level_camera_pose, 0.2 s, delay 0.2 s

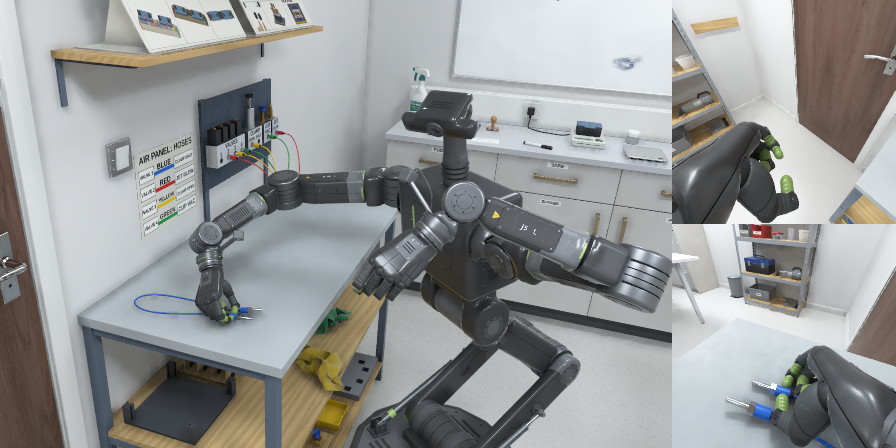R -220 793 1233, 52 85 -13, -24 0 -97, 2, tips 18 34 106, 18 57 108, 7 44 68, -10 40 61, -21 40 55. L 76 509 907, -37 88 31, 65 0 76, 13, tips 17 -27 106, 17 -67 107, 6 -44 74, -10 -40 66, -22 -39 59. Base. Camera 792, 2 39 92, 100 -4 0
R445698558552585487476500403002t500500500i500500500m500500500r500500500l500500500 L519627477463588531565500576013t500500500i500500500m500500500r500500500l500500500 B500500500

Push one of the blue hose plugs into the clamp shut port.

R445693558552585487476500403000t501509496i502490494m500500497r500501497l500500498 Lr500500499l501501500
